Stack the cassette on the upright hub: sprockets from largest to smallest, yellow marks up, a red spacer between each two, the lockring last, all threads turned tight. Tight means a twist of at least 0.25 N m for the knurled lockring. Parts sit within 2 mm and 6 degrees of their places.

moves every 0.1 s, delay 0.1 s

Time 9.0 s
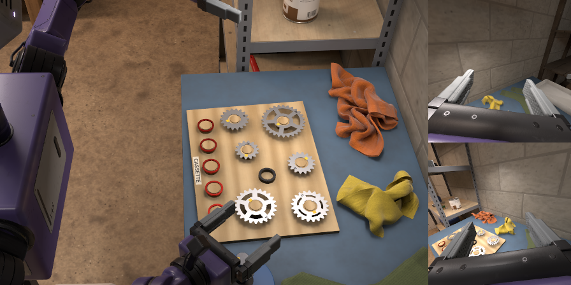C550 R512714386572507569570491429094e411717290 L514679493585507447447515416094e404716558

hold
B498500495
B494500481
R499500499 B489500461
L498499498 B484501443
R497499497 L498498496 B481501433
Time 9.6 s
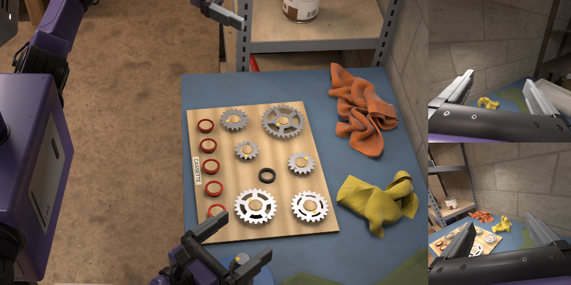C550 R507714378576507564565491424094e403717289 L516679485581507442442515420094e408716557

B480501431
B481501436
B484501447
B489500464
L501501502 B495500484
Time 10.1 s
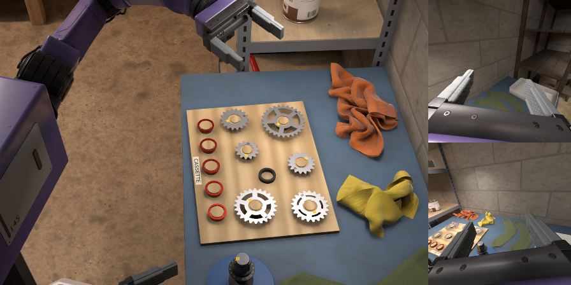C550 R484714352588507547547491412094e364717289 L516678455567507426426515434094e428716549

hold
R503501501 L502501502
hold
hold
hold
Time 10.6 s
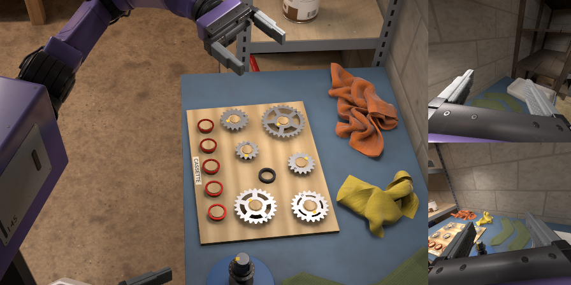C550 R483714351589507545546491412094e359717289 L517679453566507425425515436094e430716548

hold
hold
hold
L502506505500497501500
L503513510501494502500
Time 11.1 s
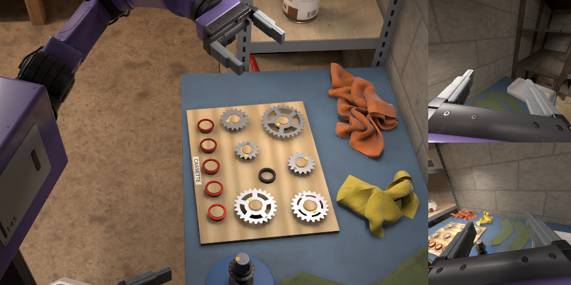C550 R483714351589507545546491412094e359717289 L517678453566507425425515436094e430716548

L506525517502490503500
L508534524502486504500
L512545531503482506500
L514552537503479508500
L515558540503477509500
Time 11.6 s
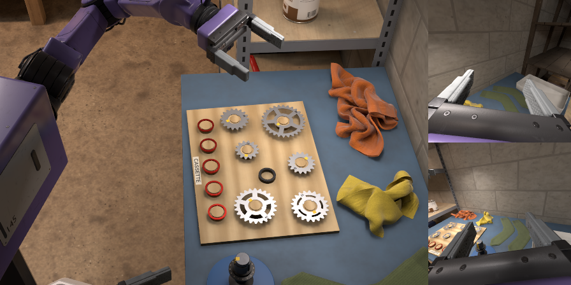C550 R483714351589507545546491412094e359717289 L519690461576512436435513425094e427723549

L516560543503476510500
L516562543502475511500
L516562544502475511500
L516562544502475512500
L516562545501475512500
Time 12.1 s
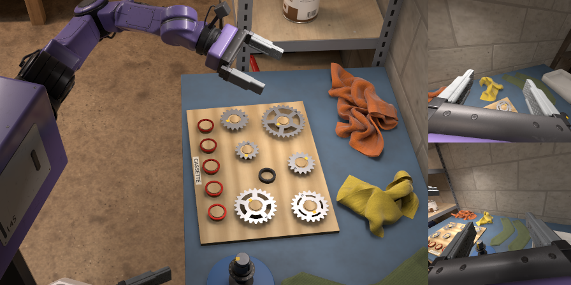C550 R483714351589507545546491412094e359717289 L525713477590525464461508409094e420732549

L516562545500475512500
L516562545500475512500
L516562545499475513500
L516562545499475513500
L516561544498476513500
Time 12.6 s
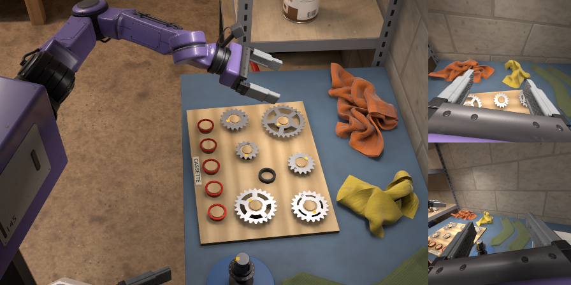C550 R483714351589507545546491412094e359717289 L532737495591540494491504400094e418734550

L515561544498476513500
L515561545497476513500
L515562545496476513500
L514562543495476513500
L513561540495477513500
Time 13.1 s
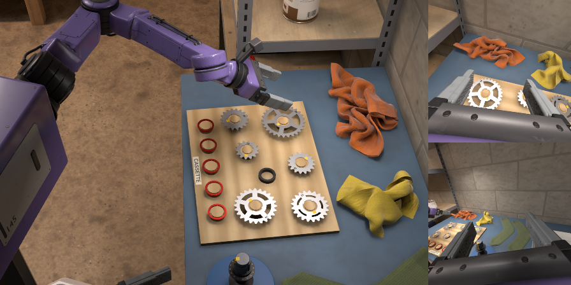C550 R483714351589507545546491412094e359717289 L537759510582554517519501402094e424728549

L510558532495479512500
L507552523496482510500
L504543514496486507500
L501532507497490505500
L500520503498494503500
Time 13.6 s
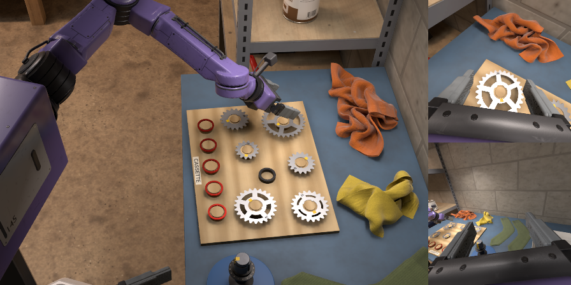C550 R483714351589507545546491412094e359717289 L541782522565568534546500411094e437717545

L500510501499497502500
hold
hold
hold
L499506501
L498512502
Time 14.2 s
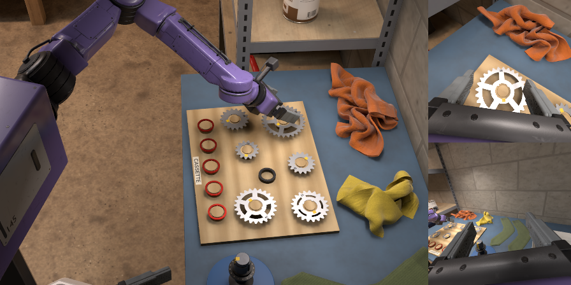C550 R483714351589507545546491412094e359717289 L541786523562569536550500413094e441714542

L498518502
L499520502
L499518501
L499515501
hold
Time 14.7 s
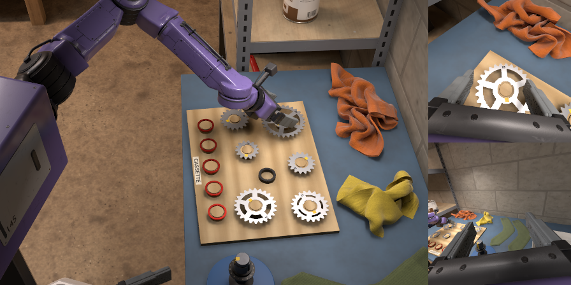C550 R483714351589507545546491412094e359717289 L541791524562569536550500413094e442714541

hold
hold
hold
L500500500500500500460
L500500500500500500460
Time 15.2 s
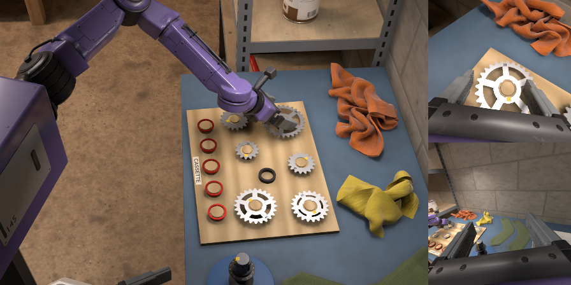C550 R483714351589507545546491412094e359717289 L541794524562569536550500413094e443715541

L500500500500500500460
L500500500500500500490
L500500500500500500490
L500500500500500500490
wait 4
L500494500
L500486499500501500500
L500474495500503500500
L498466488500505500500
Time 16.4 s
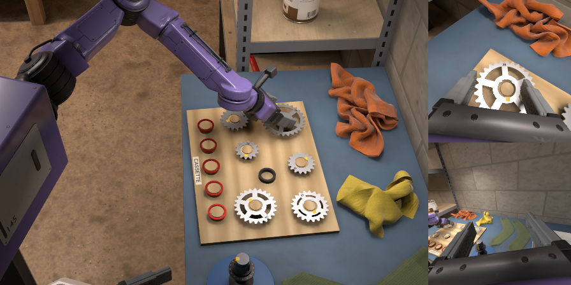C550 R483714351589507545546491412094e359717289 L541792524562570536549500413083e443715541

L494464473500506500500
L489467457500508500500
L486472442500509500500
L484477433500510500500
L483480428500511500500
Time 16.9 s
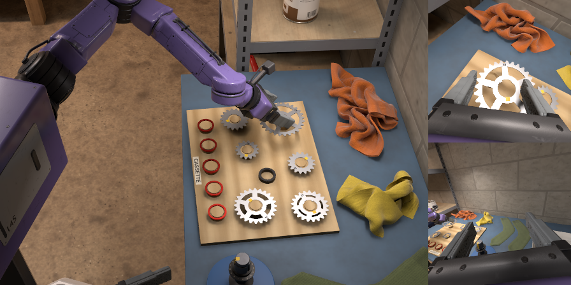C550 R483714351589507545546491412094e359717289 L538780510565570530541500409083e439714543

L482481427500511500500
L482482427500511500500
L481482427500511500500
L482482427500511500500
L482482427499511500500
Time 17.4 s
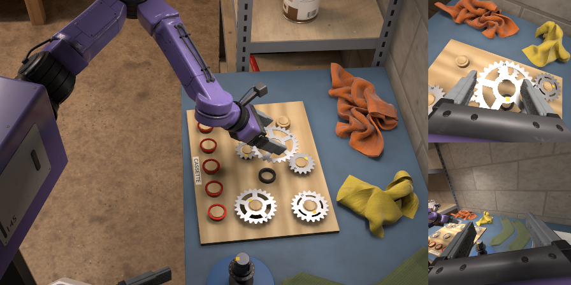C550 R483714351589507545546491412094e359717289 L531772482569569520528501404083e447706537

L482482427499511500500
L481482426499511500500
L481482426500511500500
L481483426500511500500
L481484426500512500500
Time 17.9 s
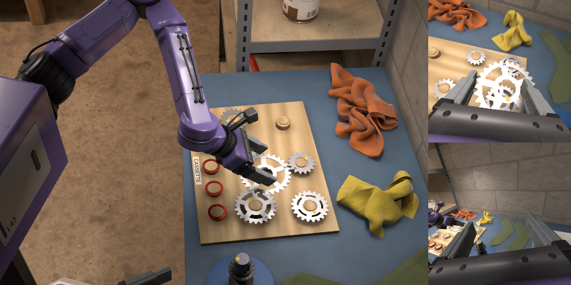C550 R483714351589507545546491412094e359717289 L524765454571569510514500401083e458696523

L481485426500512500500
L482487426499511500500
L482490426499511500500
L482493427499511500500
L482497430500511500500
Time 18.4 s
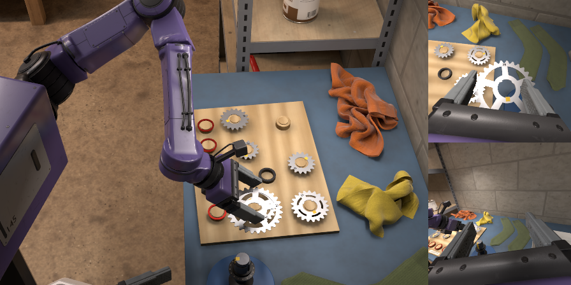C550 R483714351589507545546491412094e359717289 L517760426572569500499500400083e466689504

L484502438500510500500
L486508449500508500500
L491513465499506500500
L495516479499504500500
L498513491
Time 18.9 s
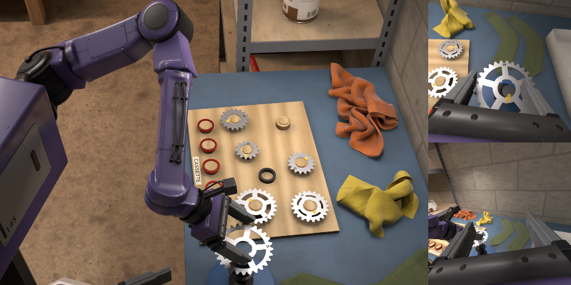C550 R483714351589507545546491412094e359717289 L512762405572569492488500401083e470689487

L499508497
L500503500500501500500
hold
L500500500
hold
hold
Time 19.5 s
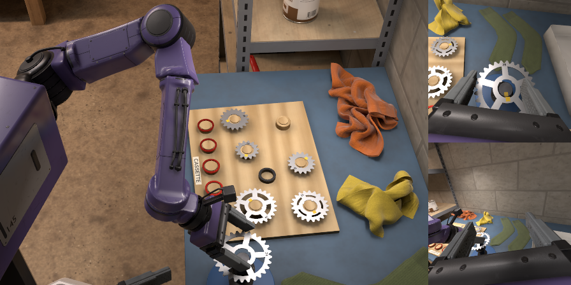C550 R483714351589507545546491412094e359717289 L512765403571569490486500401083e471691485

L500501500500499500500
L500503500500498500500
L500505500
L500507500
L500507500
L500507500
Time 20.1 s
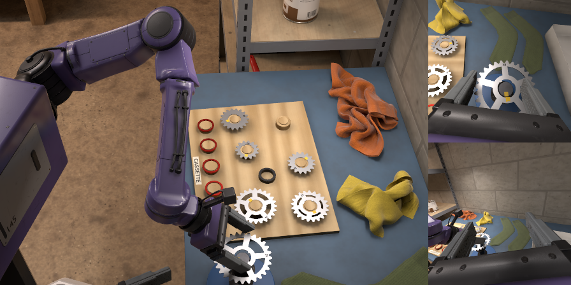C550 R483714351589507545546491412094e359717289 L512766403571570491488500401083e472692484

L500507500
L499507500
L499508500
L499508501
L500508501
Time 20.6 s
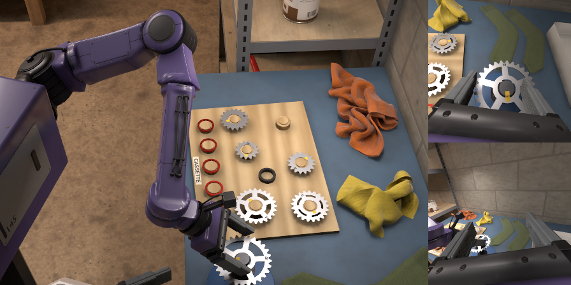C550 R483714351589507545546491412094e359717289 L512769403571569491488500401083e472693483

L500508501
L500500500
hold
hold
hold
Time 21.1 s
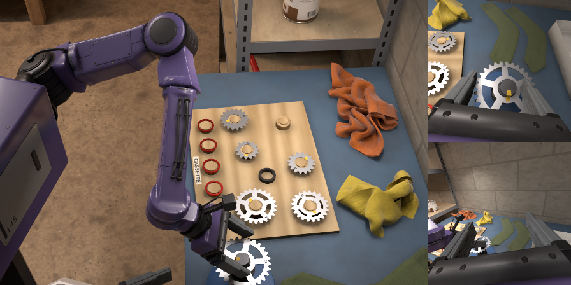C550 R483714351589507545546491412094e359717289 L512771403571570491488500401083e473694483

hold
L500499500
hold
L500499500499502498500
L500498500499503496500
L500500500499503495500
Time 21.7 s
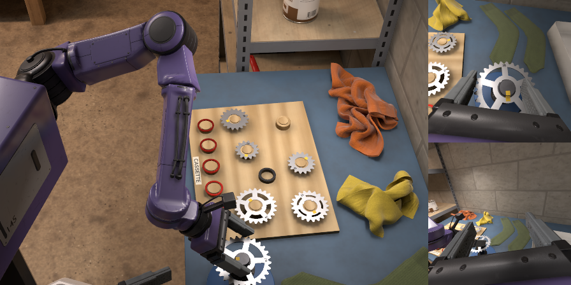C550 R483714351589507545546491412094e359717289 L512770403572569491488500401083e472694483

L501502500
L500505500
L500507500
L500508500
L500507500
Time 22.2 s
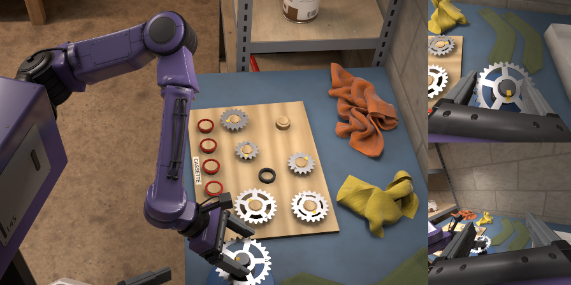C550 R483714351589507545546491412094e359717289 L512771403574566489485500401083e473694483

L500507500
L500507500
L500508500
L500507500
L500507500
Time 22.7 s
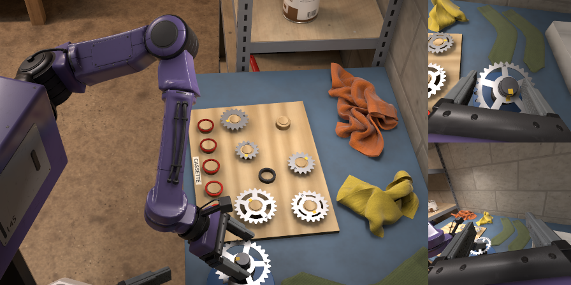C550 R483714351589507545546491412094e359717289 L512774403574566489485500401083e473696482

L500506500
L500505500
hold
hold
L500500500500500500510
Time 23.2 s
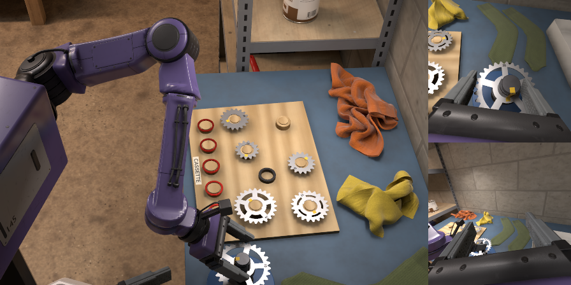C550 R483714351589507545546491412094e359717289 L512776403574566489485500401083e474697481

L500498500500500500507
L500491500
L500482500
L500470501500499500500
L499462503500498500500
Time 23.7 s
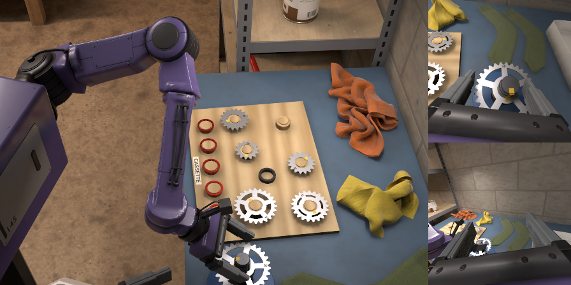C550 R483714351589507545546491412094e359717289 L512774403574566489485500401090e473696482

L495464517500494501500
L490474533500489502468
L485494551500485503500
L481513562500482503500
L479527569500481503500
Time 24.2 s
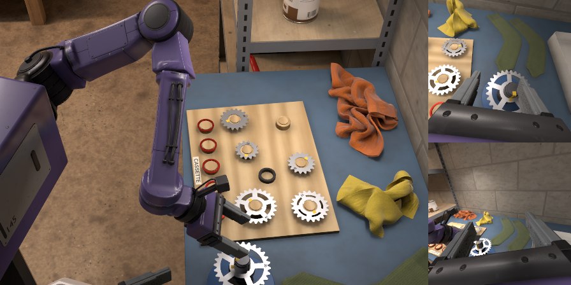C550 R483714351589507545546491412094e359717289 L510763410574567495494499400058e470689489

L478533571500480503500
L478536569500480503500
L478538565500481503500
L482541552500483503500
L487542539500485503500
